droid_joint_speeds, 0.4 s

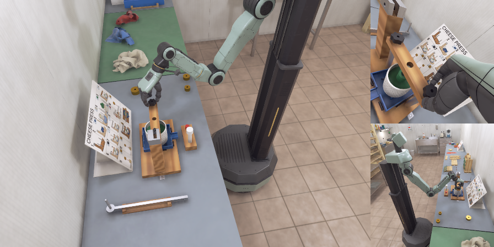R joints -22 26 111 9 -100 -10, 608 271 1061, 1 0 -100, 80 60 1, 21, tips 22 28 149, 20 84 150, 8 54 84, -13 50 74. Torso joints 698. Base. Camera 436 1217 1969, 1 -66 -75, -100 2 -3

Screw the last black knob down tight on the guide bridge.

[0.00, 0.00, 0.00, 0.00, 0.00, 0.00, 0.94, -0.051, 0.029, 0.000, 0.050, -0.027, 0.000, 0.000, 0.000, 0.000, 0.000, 0.000, 0.000, 0.000, 0.000, 0.000, 0.000]
